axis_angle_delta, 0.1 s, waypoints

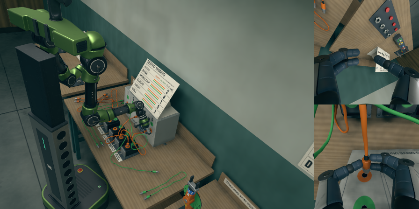R 386 -405 127, 17 -4 -99, 26 96 1, 11, tips 0 -15 128, 12 14 129, -12 13 130. L 572 421 344, 33 41 -85, -37 88 29, 30, tips 0 24 129, 12 -23 131, -12 -23 131. Base. Camera -696 -1148 1359, 69 43 -59, 59 -80 11

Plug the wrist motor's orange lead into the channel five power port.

right position: 0.0 -0.5 0.0; rotation: -0.54 -0.84 0.00 1.5; gripper: 0.0; thumb: 0.0 1.2 -0.6; index: 0.0 -1.1 -0.6; middle: 0.0 -1.1 -0.7
left position: 0.0 0.0 0.0; rotation: -0.17 0.49 -0.85 0.6; gripper: 3.0; thumb: 0.0 0.0 0.0; index: 0.0 0.0 0.0; middle: 0.0 0.0 0.0
base: 0.0 0.0 0.0
